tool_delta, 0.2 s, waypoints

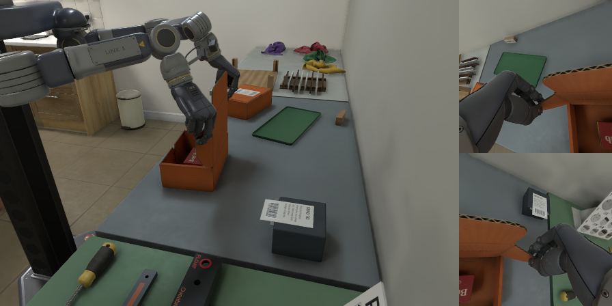R -77 344 709, -11 99 12, 76 16 -63, 0, tips 14 40 124, 25 51 125, 4 53 125, -10 42 56, -22 41 52. L -17 344 1017, -14 99 -7, -94 -16 -30, 0, tips 13 -38 124, 25 -48 125, 3 -51 124, -10 -41 56, -22 -42 51. Base. Camera 539, 0 48 88, 100 1 0

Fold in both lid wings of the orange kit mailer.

R504488502506508522500t506532483i495484492m501485491r501500500l500500500 L501511502494508478500t507467484i493514493m502514492r500498499l500500500 B500500500
